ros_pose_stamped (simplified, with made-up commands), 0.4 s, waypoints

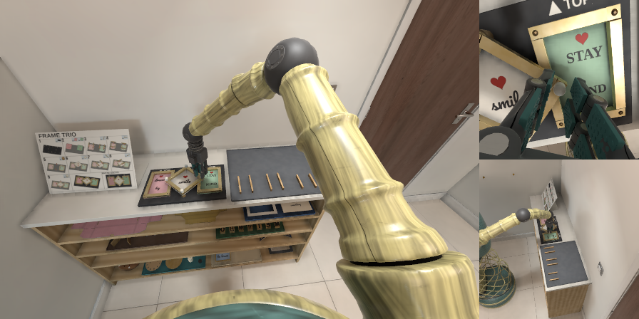R 810 82 82, -1 0 -100, -53 -85 1, 25. Base. Head -9 40. Camera 135 -13 721, 75 -11 -65, -15 -99 0
pose: {position: {x: 0.8102, y: 0.0820, z: 0.0817}, orientation: {x: 0.961, y: -0.275, z: -0.003, w: 0.002}}
gripper: {position: 0.0246}
base: {forward: 0.0000, left: 0.0000, turn_left: 0.000}
head: {pan: -0.149, tilt: 0.705}

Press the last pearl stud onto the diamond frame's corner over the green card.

pose: {position: {x: 0.7894, y: 0.0717, z: 0.1542}, orientation: {x: 0.961, y: -0.275, z: 0.001, w: 0.002}}
gripper: {position: 0.0596}
head: {pan: -0.147, tilt: 0.704}
